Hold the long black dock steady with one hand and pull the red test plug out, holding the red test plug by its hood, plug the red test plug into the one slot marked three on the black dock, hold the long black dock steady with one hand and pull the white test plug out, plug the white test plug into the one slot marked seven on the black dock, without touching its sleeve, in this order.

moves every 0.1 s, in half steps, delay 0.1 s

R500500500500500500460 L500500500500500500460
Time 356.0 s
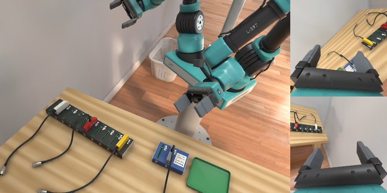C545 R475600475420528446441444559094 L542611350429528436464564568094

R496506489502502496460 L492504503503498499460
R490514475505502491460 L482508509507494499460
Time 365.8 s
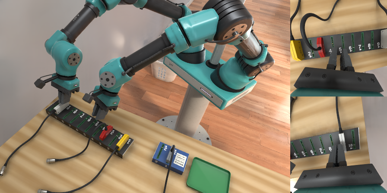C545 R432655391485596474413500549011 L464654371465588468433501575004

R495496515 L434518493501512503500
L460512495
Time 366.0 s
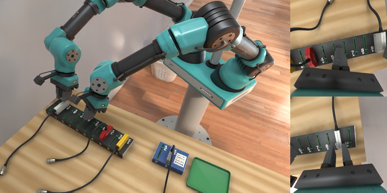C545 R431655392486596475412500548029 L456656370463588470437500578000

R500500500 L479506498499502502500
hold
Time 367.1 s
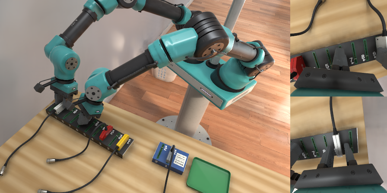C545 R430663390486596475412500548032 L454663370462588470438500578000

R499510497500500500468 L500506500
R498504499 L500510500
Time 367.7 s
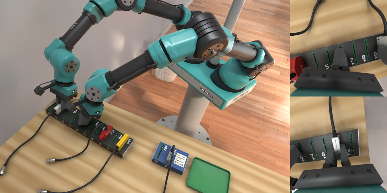C545 R430665389486596475412500548013 L454664370462588470438500578000

R500496500
R500490500
R500482500
R500474500
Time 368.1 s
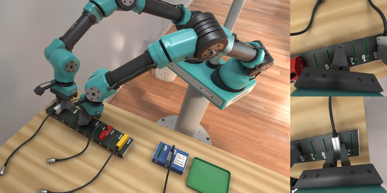C545 R430665390486596475412500548013 L454664370462588470438500578000

R500470500
R500472500
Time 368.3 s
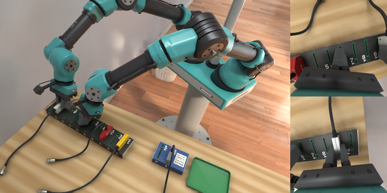C545 R430663389486596475412500548013 L454664370462588470438500578000

hold
hold
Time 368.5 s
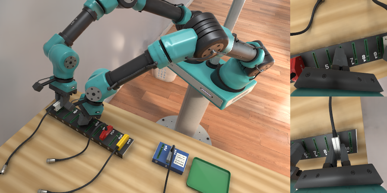C545 R430660390486596475412500548013 L454664370462588470438500578000

hold
hold
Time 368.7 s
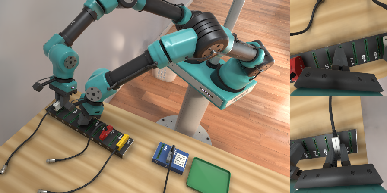C545 R430660390486596475412500548013 L454664370462588470438500578000

L507502504
R502500496 L518486509
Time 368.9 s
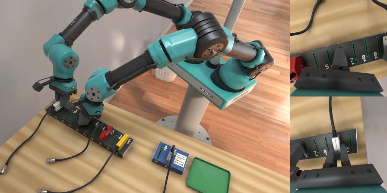C545 R430660390486596475412500548013 L454664370462588470438500578000

R516500490 L537464515
R536502482 L557446516
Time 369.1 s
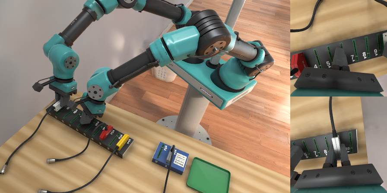C545 R430660389486596475412500548013 L457662371462588470438500578000

R558502469 L571450514503500499500
R571504462 L579456513
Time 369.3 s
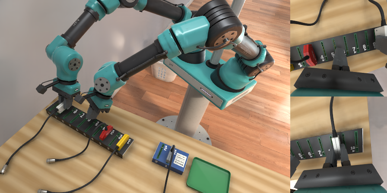C545 R437661385486596475412500548013 L466655374462588470438500578000

R559504467 L581458512
R537504481 L581458512501500498500
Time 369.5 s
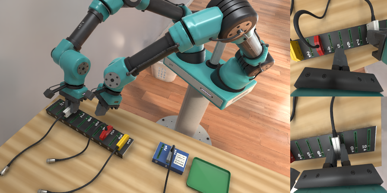C545 R444661382485596475412499548013 L475650375462588471438499578000

R518502491 L577462512
L571466509
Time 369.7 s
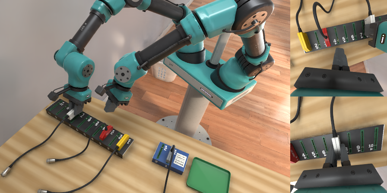C545 R446662380486596475412500548013 L481647376463588471438500578000

L552474508501500498500
L533484506
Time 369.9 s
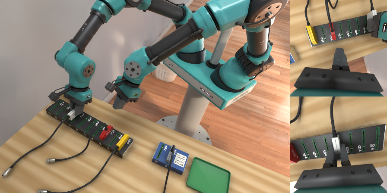C545 R447661380486596475412500548013 L490643377463588471438500578000

L514494503
L504498500
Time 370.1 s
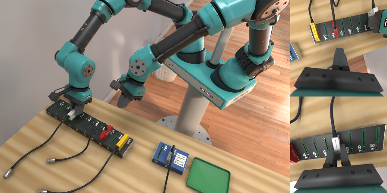C545 R446661380486596475412500548013 L492642377463588471438500578000

hold
hold
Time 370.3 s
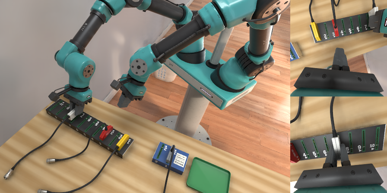C545 R446661380486596475412500548013 L492642377463588471438500578000

R500506500
R500512500
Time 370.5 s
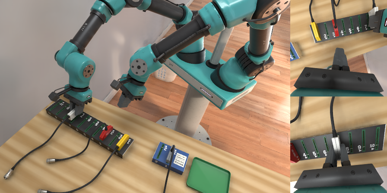C545 R446662380486596475412500548013 L492642377463588471438500578000

R500516500
R500514500
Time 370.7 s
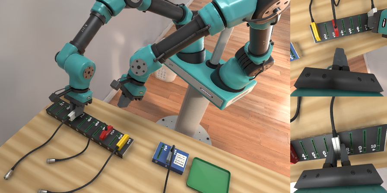C545 R446663380486596475412500548013 L492642377463588471438500578000

R500518500
R500524500501500498500
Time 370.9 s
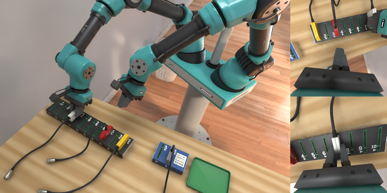C545 R446664380485596474412500548013 L492642377463588471438500578000

R500526500
R500528500
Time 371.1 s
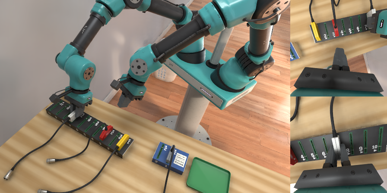C545 R446665380486596474412500548013 L492642377463588471438500578000

R500522500
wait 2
R500510500
R500500500500500500500
R500498500
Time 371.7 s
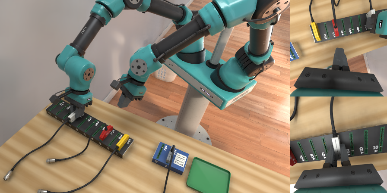C545 R446665380486596474412500548013 L492642377463589471438500578000

hold
hold
R500500500500500500519
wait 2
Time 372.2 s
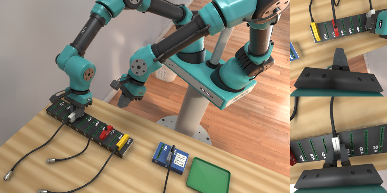C545 R446665380486596474412500548021 L492642377463589471438500578000

R501496503
R502484505
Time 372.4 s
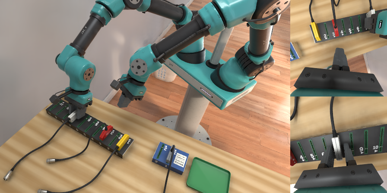C545 R447665380486596474412500548032 L492642377463589471438500578000

R504470506
R507450513
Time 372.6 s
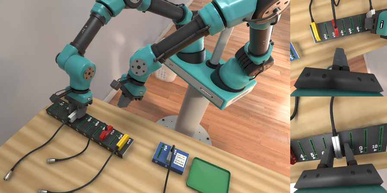C545 R447663381486596474412500548032 L492642377463589471438500578000

R510434521
R504422522
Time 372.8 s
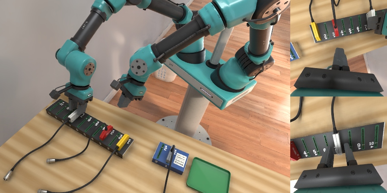C545 R447659382486596474412500548032 L492642377463589471438500578000

R497424523
R488430523
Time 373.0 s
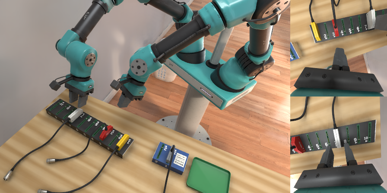C545 R448648385486596474413500548032 L492642377463589471438500578000

R484436523
R485454517
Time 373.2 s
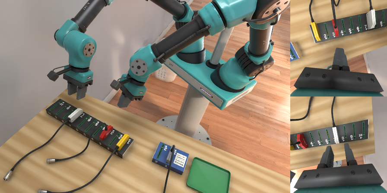C545 R446640388486596474412500548032 L492642377463589471438500578000

R491472509
R496488504
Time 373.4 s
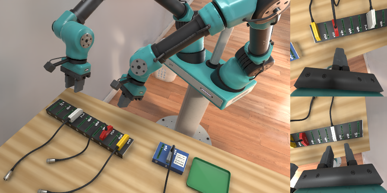C545 R445636390486596474412500548032 L492642377463589471438500578000

hold
R500500500
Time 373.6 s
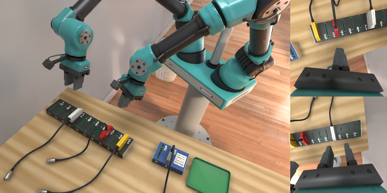C545 R444635390486596474412500548032 L492642377463589471438500578000

hold
hold
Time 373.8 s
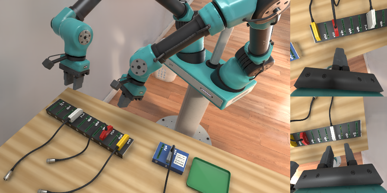C545 R445635390486596474412500548032 L492642377463589471438500578000

hold
hold
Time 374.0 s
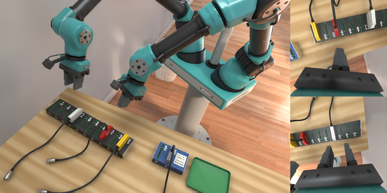C545 R445635390486596474412500548032 L492642377463588471438500578000

hold
hold
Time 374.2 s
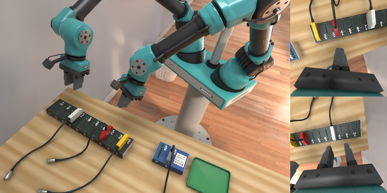C545 R445635390486596474412500548032 L492642377463589471438500578000

hold
hold
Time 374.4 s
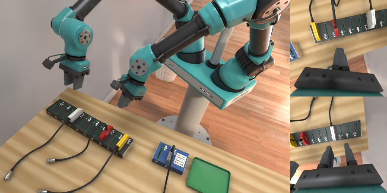C545 R445635390486596474412500548032 L492642377463589471438500578000

done
